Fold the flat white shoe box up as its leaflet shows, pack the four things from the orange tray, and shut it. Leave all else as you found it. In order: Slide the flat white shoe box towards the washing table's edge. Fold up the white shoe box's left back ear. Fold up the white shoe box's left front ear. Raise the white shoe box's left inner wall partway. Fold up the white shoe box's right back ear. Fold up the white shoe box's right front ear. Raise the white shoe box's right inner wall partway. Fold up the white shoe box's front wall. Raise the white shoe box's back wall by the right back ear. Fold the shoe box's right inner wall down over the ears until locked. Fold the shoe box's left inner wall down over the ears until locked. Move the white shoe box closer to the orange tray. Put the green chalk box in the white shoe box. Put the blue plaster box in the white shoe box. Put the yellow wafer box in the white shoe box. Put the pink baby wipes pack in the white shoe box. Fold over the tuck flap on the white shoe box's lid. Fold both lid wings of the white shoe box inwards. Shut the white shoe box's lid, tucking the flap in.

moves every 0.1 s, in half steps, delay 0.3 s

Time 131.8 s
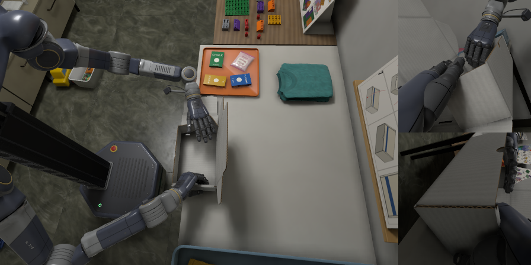C567 R479721284561579492511501599008t513533625i521558624m504554625r488555621l473556609e382680223 L474722341497580440466556575029t555396574i527357597m505347602r482355598l460377586e397688409

R500530496498494490500t503515495i500499499m501497499 L490478515498498504500
R500526496496494491500t503519493i500497498m501496498 L480450539498494508500
R498520499496494489500t503519493i500497499 L477452567496488512500t501500500l500499499
R497516501497494492500 L476472588495486518500t501499499l500500499e454500533
R497516501497496492500 L479482599494484521500l500499499e460494531
Rr500498499 L486482594494482521500l500501500e469492527
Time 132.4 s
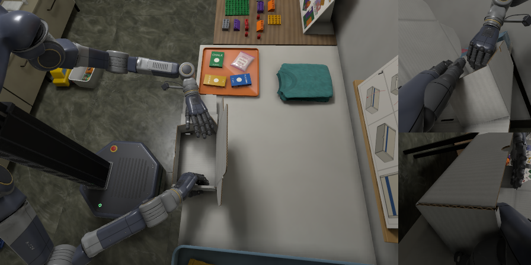C567 R479721283561579490510504599005t514536624i521557623m504555625r488555621l473556609e382679223 L472716347496579439462555574030t555397576i527357597m505347602r482355598l460377585e390689413

L503484564493480523500e488490519
L524486532491478527500l500501501
L539488511493478528500
L547488501494478526500
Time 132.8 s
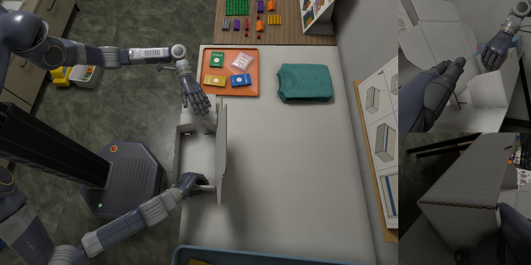C567 R479720283562578490509506599005t514536624i521557623m504556625r488555621l473556609e382679223 L469711369493574434441551563030t556396575i527357597m505347602r482355598l460378585e384688419

L549488496494478526500
L550488494494478526500
L550488494494476526500
L549488496492476525500e529482505
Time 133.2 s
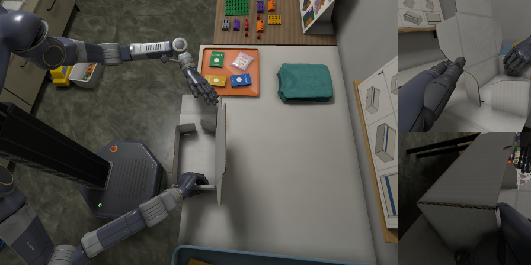C567 R479720283562578490509506599005t514536624i521557623m504556625r488555621l473556609e382679223 L477708370490569428424541551030t556396575i527357597m505347602r482355598l460377585e389685420

L549486496492476525500
L549486496494476526500
L550488494494478526500
L549488496492478525500
